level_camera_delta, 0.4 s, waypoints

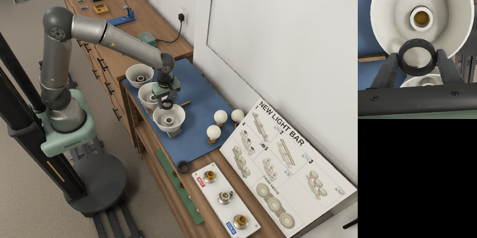R -48 822 742, 0 100 0, -89 0 -46, 54. Base. Camera 953, 0 78 62, 100 -1 0

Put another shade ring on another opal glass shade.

R444509578500433501491
